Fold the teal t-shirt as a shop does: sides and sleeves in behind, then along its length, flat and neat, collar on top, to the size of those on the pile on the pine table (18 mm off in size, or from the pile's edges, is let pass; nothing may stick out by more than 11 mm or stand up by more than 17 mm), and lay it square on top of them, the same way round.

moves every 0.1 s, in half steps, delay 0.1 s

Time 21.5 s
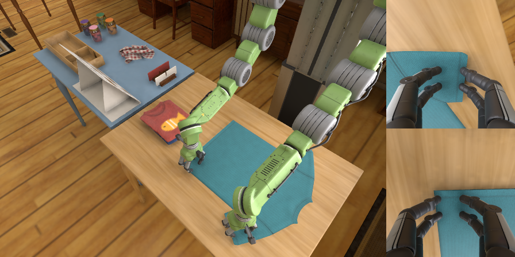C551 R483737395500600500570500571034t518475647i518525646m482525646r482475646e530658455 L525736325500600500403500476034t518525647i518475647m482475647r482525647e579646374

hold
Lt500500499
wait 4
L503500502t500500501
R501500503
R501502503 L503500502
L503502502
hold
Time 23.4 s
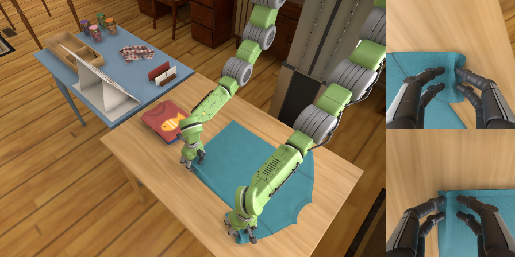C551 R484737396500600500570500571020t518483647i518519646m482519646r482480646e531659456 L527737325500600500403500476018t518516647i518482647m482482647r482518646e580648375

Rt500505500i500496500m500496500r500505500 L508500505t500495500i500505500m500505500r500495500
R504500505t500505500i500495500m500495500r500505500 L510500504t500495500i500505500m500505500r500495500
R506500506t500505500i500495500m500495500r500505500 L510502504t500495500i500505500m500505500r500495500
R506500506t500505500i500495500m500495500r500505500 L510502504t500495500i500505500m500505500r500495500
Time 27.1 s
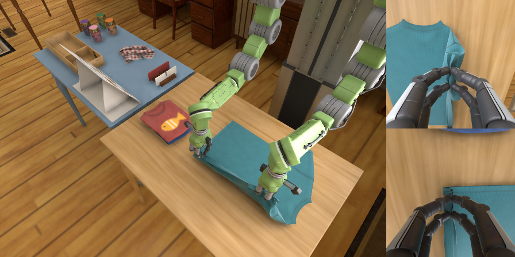C551 R492727405500600500570500571000t518494647i518509647m482507647r482492648e540661466 L550709348499600500430499429000t518506647i518492647m482492647r482508647e606661399

hold
L502500501
hold
hold
R502498504 L508500510500496500500
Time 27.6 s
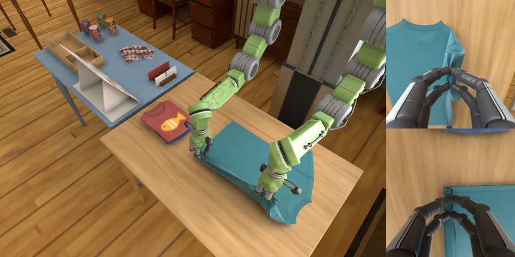C551 R492727405500600500570500571000t518494647i518509647m482507647r482492648e540660466 L550709348500600500430500429000t518506647i518492647m482492647r482508647e606661399

R505500508e502496504 L515500517500492500500
R506500509e504496505 L520502520500488500500
R508500510e504498505 L524504522500486500500
R508502510 L524508525500484500500
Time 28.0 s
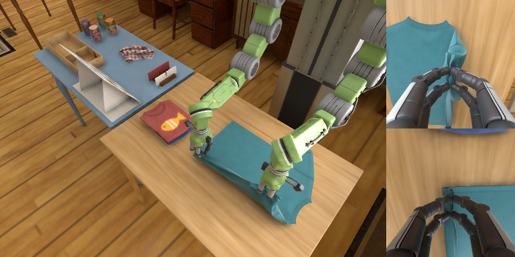C551 R493727406500600500570500571000t518494647i518509647m482507647r482492648e541660467 L553709351500600500435500424000t518506647i518492647m482492647r482508647e610662403

R509502508 L525510528500482500500
R509502508 L527514529501482498500
R508504510 L528516527501482498500
R508504510 L526520526500482500500
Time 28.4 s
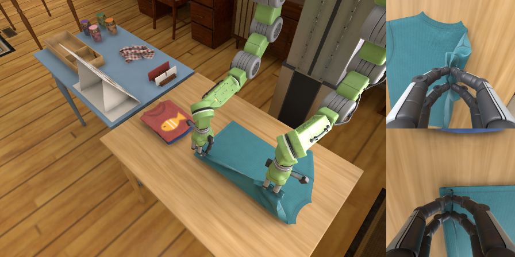C551 R494728407500600500570500571000t518494647i518509647m482507647r482492648e542660468 L558711356500600500444500417000t518506647i518492647m482493647r482508647e614664407

R508504510 L526522526500482500500
R508504510 L526524526500482500500
R508506510 L523526524500482500500
R506506509 L521528523500482500500
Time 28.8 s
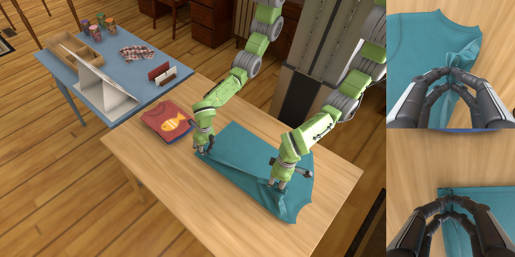C551 R496729409500600500570500571000t518494647i518509647m482507647r482492648e544661471 L564717362500600500457500410000t518506647i518492647m482493647r482508647e621667413

R506506506 L520530520500484500500
R506508506 L519532519500486500500
R506508506 L515532517500486500500
R505508508 L513530513500488500500
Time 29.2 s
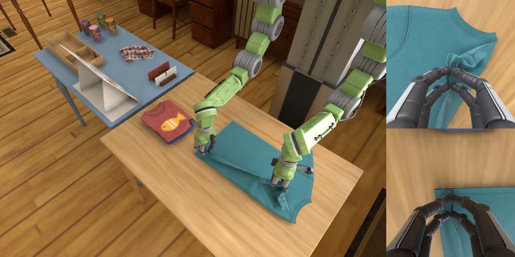C551 R497731410500600500570500571000t518494647i518509647m482507647r482492648e544662471 L567723365500600500466500406000t518506647i518492647m482493647r482508647e625669416

R503506507 L511530512500490500500
R502506504 L509528508500492500500
R502506504 L507526507500492500500
R503506502 L504524505499494502500
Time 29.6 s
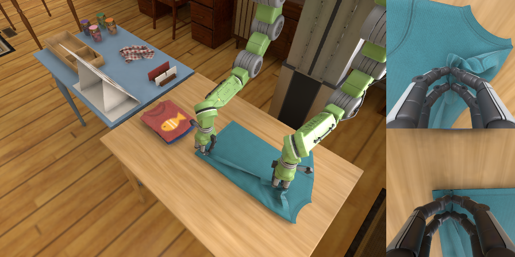C551 R497733411500600500570500571000t518494647i518509647m482507647r482492648e545663472 L570730368500600500474500403000t518506647i518492647m482493647r482508647e627671419

R502504501 L502520504499496502500
L502510501
hold
hold
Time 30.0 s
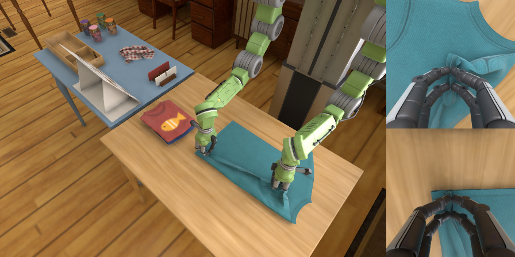C551 R498734411500600500570500571000t518494647i518509647m482507647r482492648e545663472 L570734368500600500477500403000t518506647i518492647m482493647r482508647e628671419

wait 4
L500500500
hold
hold
L502498501
Rt500529481i500460472m500461471r500540471 Lt501471482i500538473m500539472r500461473
Rt500519487i500471482m500472481r500528481 Lt501482488i500527482m500527482r500472482
Rt500498496i500495495m500497495r500504494 Lt501502497i500503495m500503495r500497495
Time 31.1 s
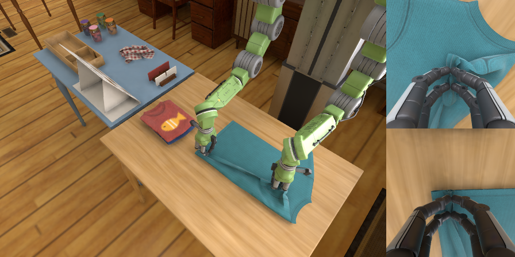C551 R498734411500600500570500571000t518494647i518509647m482507647r482492648e545663472 L570734368500600500477500403000t518506647i518492647m482493647r482508647e628671419

Rt500483499i500514499m500516499r500485499 Lt501517500i500485500m500485500r500515500
Rt500481500i500518500m500519500r500482500 Lt500519501i500482501m500482500r500518500
Rt500484501i500518501m500519501r500482501 Lt500516501i500483502m500482501r500518501
Rt500494501i500508501m500508501r500492501 Lt500505500i500493500m500492500r500508500
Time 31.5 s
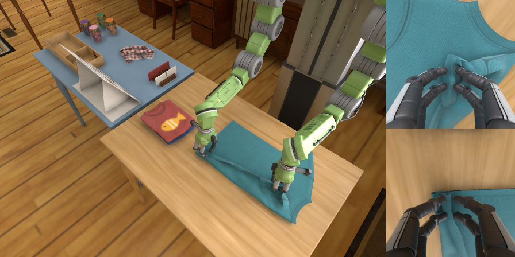C551 R498734411500600500570500571022t518480646i518518646m482518646r482482646e545663472 L570734368500600500477500403022t519520646i518482646m482482646r482518646e628671419

Rt500500501r500499500 Li500498500m500498500r500502500
Rt500501500i500498500m500498500r500502500 Li500502500m500502500r500499500
R502498504t500509498i500487497m500487497r500513497 L501498503t500494498i500510498m500510498r500490498
R506498506t500514495i500480493m500480493r500520493 L501498506t500488497i500517495m500517495r500483495
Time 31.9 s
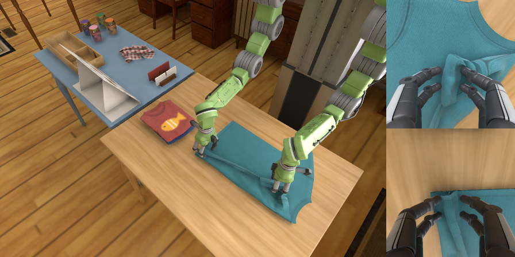C551 R498734411500600500570500571034t518475647i518525646m482525646r482475646e545663472 L570734368500600500477500403033t518525646i518476646m482475646r482525646e628671419

R507496507t500510497i500487496m500487496r500513496 L503496507t500488497i500516495m500516495r500484495
R507494507t500503500i500496500m500496500r500504500 L505494508t500494499i500507498m500507498r500493498
R506492506t500499502i500503503m500503503r500497503 L504492509t500499501i500501502m500500502r500500502
R507492507t500492503i500512504m500512504r500488504 L502492508t500501502i500497503m500497503r500503503
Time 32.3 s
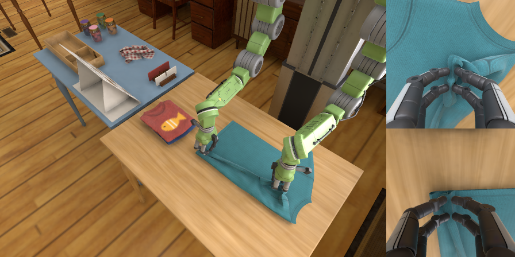C551 R499733412500600500570500571008t518486644i518510642m482510642r482490642e546663473 L570733369500600499477499403006t518513643i518491642m482490642r482510642e629671420

R507490507t500489502i500514503m500514503r500486503 L501490506t500502501i500497502m500497502r500503502
R506488506i500511502 L501488506t500501501i500498501m500498501r500502501
R504484505 L501486506t500505501i500492502m500493502r500507502
R504484505t500499500 L501484506t500510501i500487502m500488502r500512502
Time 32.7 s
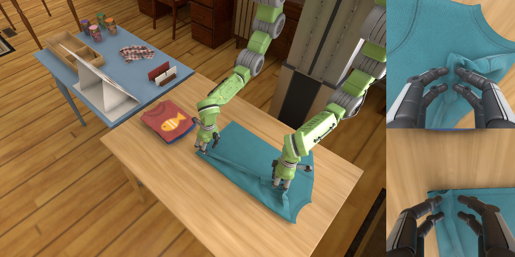C551 R500731414500600500570500571031t518476646i518523646m482523646r482477646e547663475 L570731370500600500477499403011t518515645i518488645m482487645r482513644e629671420

R502484504 L502484504t500509501
R502484501 L502484504
R502486501 L502484501i500497500
R503488502 L502488501
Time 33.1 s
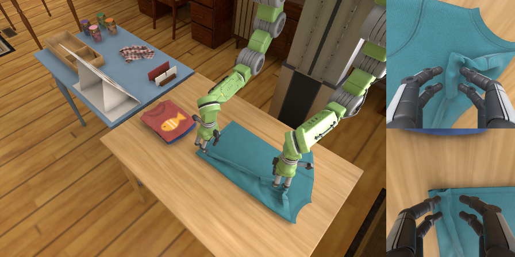C551 R500728414500600500570500571034t518475646i518525646m482525646r482475646e547662475 L571728371500600499477499403032t518525646i518476647m482476647r482524646e630670421

R501492503 L502494501
hold
hold
hold
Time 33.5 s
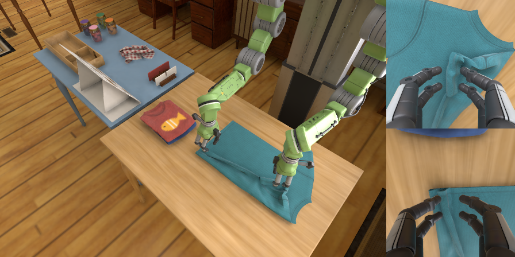C551 R500726414500600500570500571034t518475646i518525646m482525646r482475646e547661475 L571726371500600500477499403034t518525647i518475647m482475647r482525646e630670421

R499502497 L498500499
R495504492 L496504495
R492508490 L494508491
R490512489 L494512491
R492516490 L495516492
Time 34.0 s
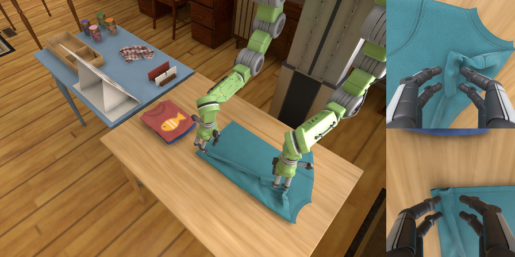C551 R499728412500600500570500571034t518475646i518525646m482525646r482475646e546662473 L569728369500600500477500403034t518525647i518475647m482475647r482525646e628670419

R495516492 L497516493
R498520496 L498518496
R498522496 L499522497
R498522499 L500520500
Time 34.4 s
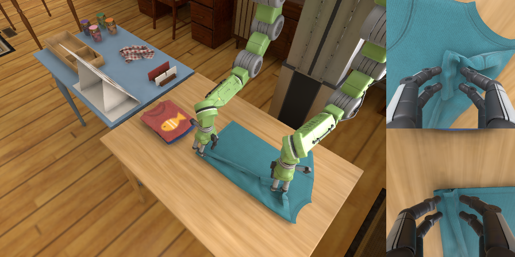C551 R497732411500600500570500571034t518475646i518525646m482525646r482475646e544663471 L569732368500600500477500403034t518525647i518475647m482475647r482525646e627671418

R500516500 L501518503
R507510507 L505510508500500500500
R513502513 L509502515
R515498517 L512498519
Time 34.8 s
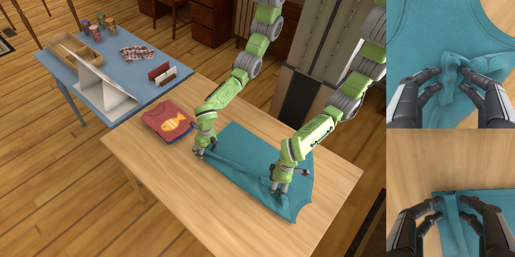C551 R498735411500600500570500571034t518475646i518525646m482525646r482475646e545663473 L569735369500600500477500403034t518525647i518475647m482475647r482525646e628671419

R517498518 L512498522
R517500518 L510498521
R515500517 L512500519
R515500514 L510500518
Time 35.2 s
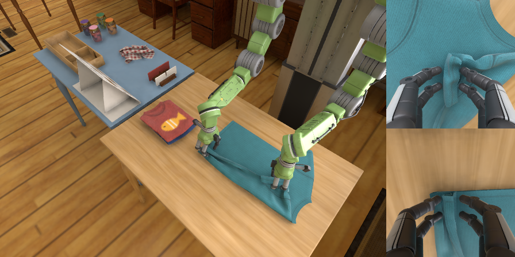C551 R501735414500600500570500571034t518475646i518525646m482525646r482475646e547664475 L571735372500600500477500403034t518525647i518475647m482475647r482525646e631671421

R516500515 L509500520
R515500517 L510500521
R514500516 L512500519
R510500511
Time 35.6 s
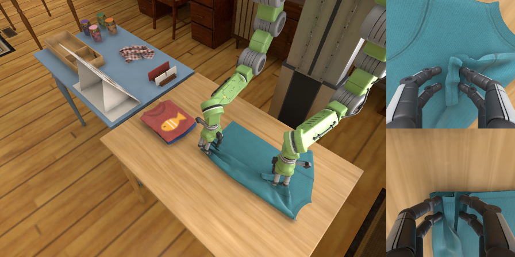C551 R504735417500600500570500571034t518475646i518525646m482525646r482475646e550664479 L573735376500600500477500403034t518525647i518475647m482475647r482525646e634671424

L502498504
hold
hold
hold
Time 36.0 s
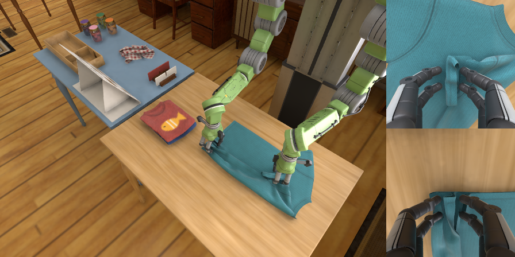C551 R505735418500600500570500571034t518475646i518525646m482525646r482475646e551664480 L574735378500600500477500403034t518525647i518475647m482475647r482525646e635671424

R502498501
hold
R500498500
R496500495 L501496503
R493500493 L501492503
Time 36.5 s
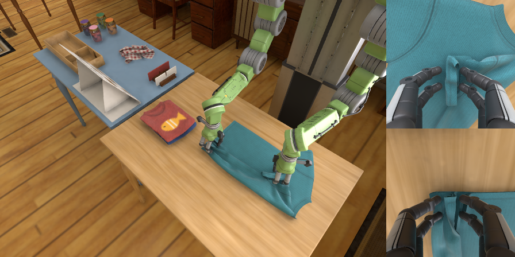C551 R505735418500600500570500571034t518475646i518525646m482525646r482475646e551664479 L574735378500600500477500403034t518525647i518475647m482475647r482525646e635671424

R491498492 L502492504
R493498493 L505494508
R493498493 L506498516
R493498493 L507498519
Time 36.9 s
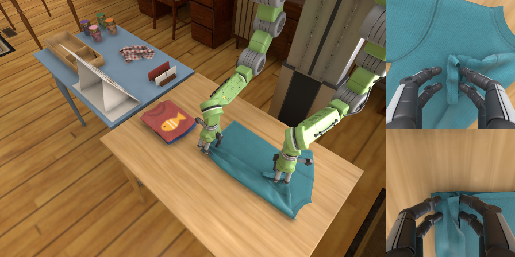C551 R503735416500600500570500571034t518475646i518525646m482525646r482475646e549664478 L574734379500600500477500403034t518525647i518475647m482475647r482525646e636671425

R493500493 L506500520
R492500490 L506500520
R492498490 L509502520
R493498493 L507500519
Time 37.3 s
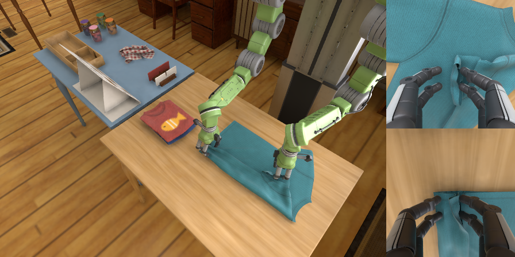C551 R501735414500600500570500571034t518475646i518525646m482525646r482475646e547664475 L575734383500600500477500403034t518525647i518475647m482475647r482525646e639670427

R493498493 L507500519
R493500493 L508500521
R493500493 L508502521
R491498492 L506502520
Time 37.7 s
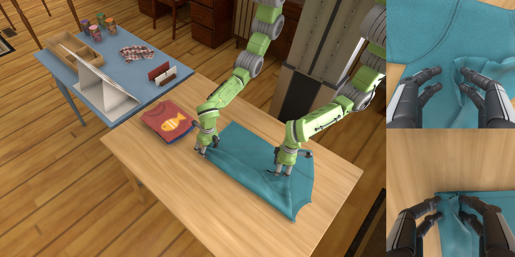C551 R499735412500600500570500571034t518475646i518525646m482525647r482475646e546664473 L577734387500600500477500403034t518525647i518475647m482475647r482525646e642670428

R491498492 L509500520
R494498494 L506500516
hold
hold
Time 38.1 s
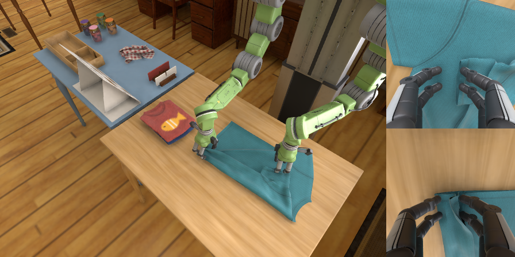C551 R497735411500600500570500571034t518475646i518525646m482525647r482475646e544663471 L578734390500600500477500403034t518525647i518475647m482475647r482525646e645669428

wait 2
R502496501 L500494500500498500500t500505500i500495500m500495500r500504500
R502492501 L500488500500494500500r500505500
R502490501 L499484497500492500500
R504492505 L499484494500492500500m500498500
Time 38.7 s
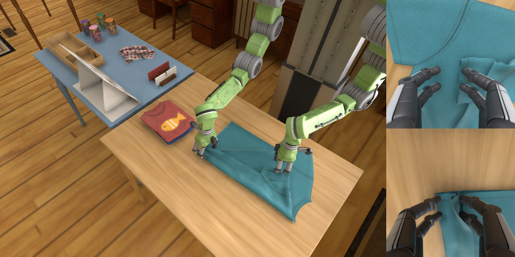C551 R498734411500600500570500571034t518475646i518525646m482525647r482475646e544663472 L577733390500600500479500402041t518529647i518472647m482472647r482528647e644669428

R507496507 L500484493500492500500
R511498512 L498484492500492500500
R513500513 L496484488500490500500
R513500513 L495484485500490500500
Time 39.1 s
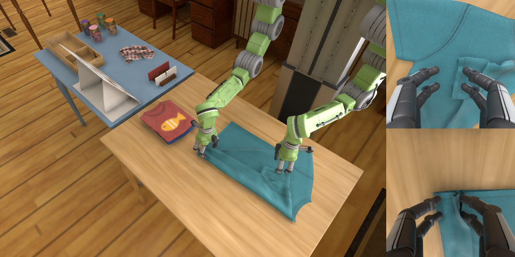C551 R499734412500600500570500571034t518475646i518525646m482525647r482475646e546663473 L577730388500600500485500401044t518530647i518470647m482470647r482530647e643669428

R513500513 L495486482500490500500
R513500513 L492488479500490500500
R513498513 L493490474500488500500
R513500513 L492492471498488499500
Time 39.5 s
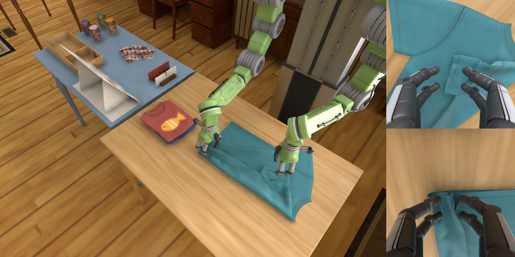C551 R502734415500600500570500571034t518475646i518525646m482525647r482475646e548664477 L575727384500600500494500400044t518530647i518470647m482470647r482530647e638669426

R513500513 L492494469498488499500
R512500515 L490496467500490500500
R512500515 L489496465499490502500
R513500513 L490500463500490500500
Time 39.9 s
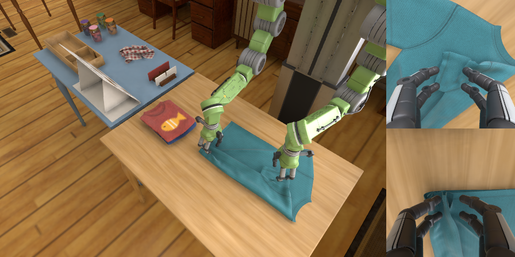C551 R504734417500600500570500571034t518475646i518525646m482525647r482475646e550664479 L573726377500600500501500400044t518530647i518470647m482470647r482530647e634670424

R513500513 L489502462500488500500
R513500513 L488502459500488500500
R513500513 L488504459497490501500
R513500513 L489506462497492501500
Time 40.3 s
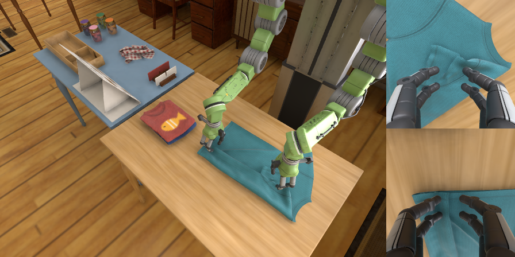C551 R507734420500600500570500571034t518475646i518525646m482525647r482475646e553664482 L570727368500600501510501401044t518530647i518470647m482470647r482530647e627670418

R515500514 L489508465500492500500
R513500513 L489508465500492500500
R513500513 L491506466499494502500
R511500512 L492506471497494501500
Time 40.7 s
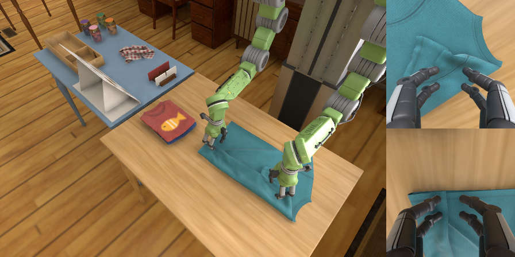C551 R509734422500600500570500571034t518475646i518525646m482525647r482475646e554664484 L568728360500600501516501401044t518530647i518470647m482470647r482530647e623671414

L496504483498496499500
R504500505
hold
hold
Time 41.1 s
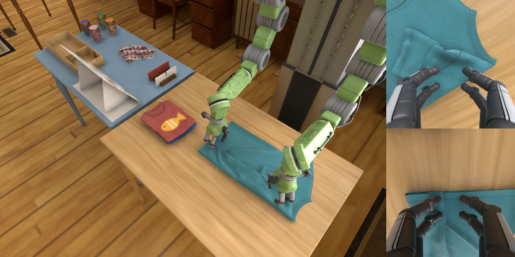C551 R510734424500600500570500571034t518475646i518525646m482525647r482475646e556664486 L567729356500600500518500402044t518530647i518470647m482470647r482530647e620671411

R499492497501500498500 L497498501498494503500t500502500i500498500m500498500r500502500
R498486492502500497500 L492496497498486506500t500507500i500493500m500493500r500507500
R496482488505500496500 L490498496497480508500t500512500i500488500m500488500r500512500
R496482488505500496500 L490500494495478508500r500510500
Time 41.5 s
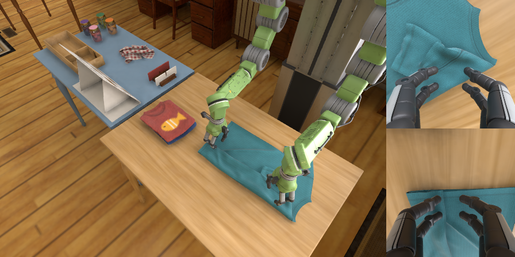C551 R510732422502600502570498571034t518475646i518525646m482525647r482475646e554664484 L565729356497600498527499404057t518537647i518464647m482464647r482536647e621671412

R494484487505500496500 L489502495494476510500t500505500
R494488487506500494500 L489500495492474512500
R494492484506500494500 L492504497495472511500
R494496484506500494500 L492506497495470511500
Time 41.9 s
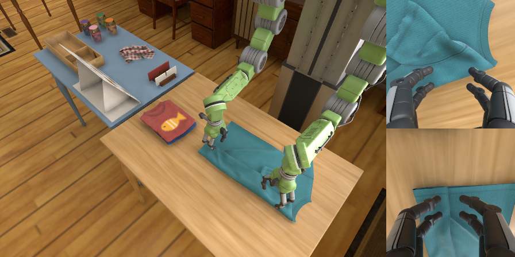C551 R508730419505600506570492571034t518475646i518525646m482525647r482475646e550662478 L563730354490599493545498411067t518542647i518458647m482458647r482542647e623672414

R494504484506500494500 L494510498494472513500
R494508484506500494500 L496510500492472512500
R495512485503500495500 L499512502494474510500
R496514488503500495500 L499510502494476510500
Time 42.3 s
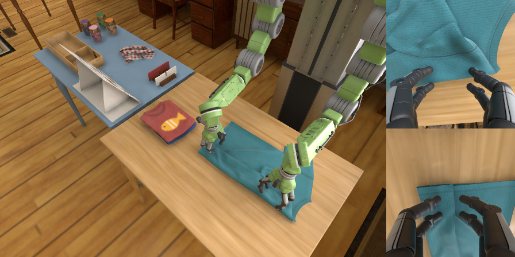C551 R507731416509599510569486571034t518475646i518525646m482525647r482475646e547662473 L561732354485598487561498420067t518542647i518458647m482458647r482542647e625673416

R496516491 L500512500496480510500
R496514491504500498500 L500510500497484508500
R497508493 L497506498
R496502495 L493500493
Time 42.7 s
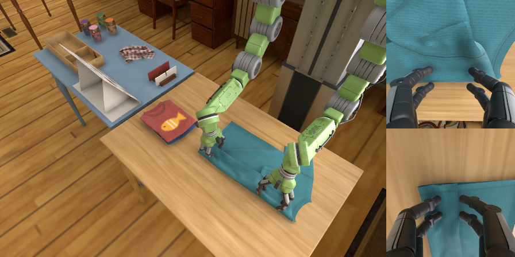C551 R506734414512598513569483570034t518475646i518525646m482525647r482475646e543662469 L561734353482597482571500430067t518542647i518458647m482458647r482542647e627674418

R495500497 L490498489
R495498497 L490498489
R497498498 L491498492
R498500496 L491498492
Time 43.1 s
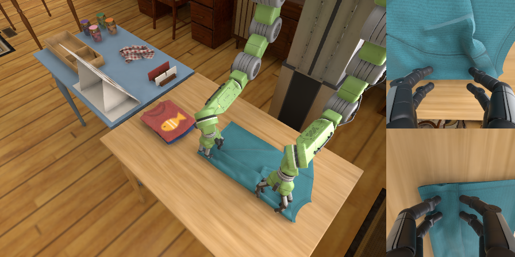C551 R505734413512598513569483570034t518475646i518525646m482525647r482475646e542661467 L559734351481597482571501430067t518542647i518458647m482458647r482542647e625674417

R498500496 L489498491
R496498495 L489500491
R495498497 L491500492
R495498497 L492498490
